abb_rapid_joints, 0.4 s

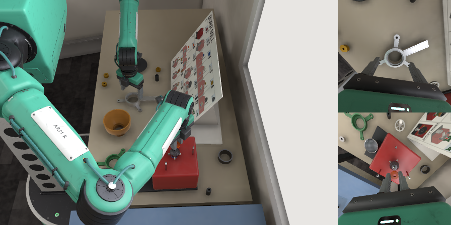R joints 72 49 -96 112 -109 77 -71, 505 -226 959, 0 -1 -100, 70 71 0, 22. L joints 52 40 -107 118 -138 71 -35, 326 145 803, -1 -1 -100, 81 -58 0, 86. Torso joints 783. Base. Camera 457 -802 1887, 2 61 -79, 100 -3 0
T_ROB_R: MoveAbsJ [72.0,49.4,-95.6,111.6,-108.8,77.0,-70.5], vmax, fine, tool0;
T_ROB_R: g_MoveTo 22.2;
T_ROB_L: MoveAbsJ [52.0,40.1,-107.4,118.0,-137.9,70.8,-34.5], vmax, fine, tool0;
T_ROB_L: g_MoveTo 85.8;
Set_torso [782.5];
Set_base [0.0,0.0,0.0];

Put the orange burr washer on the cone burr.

T_ROB_R: MoveAbsJ [70.7,48.6,-96.1,111.5,-110.3,76.2,-69.4], vmax, fine, tool0;
T_ROB_R: g_MoveTo 13.2;
Set_base [0.0,0.1,0.0];
